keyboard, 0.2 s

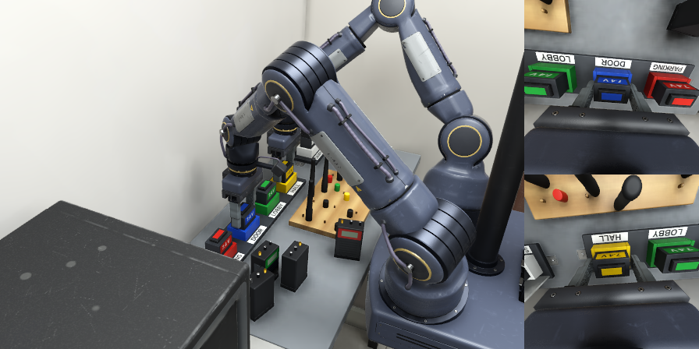R 62 704 1182, 0 100 0, -44 0 -90, 70. L -39 704 979, 0 100 0, -45 0 -90, 60. Base. Camera 763, 0 52 86, 100 -1 0

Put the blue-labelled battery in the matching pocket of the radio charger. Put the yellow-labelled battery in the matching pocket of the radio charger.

L> z9
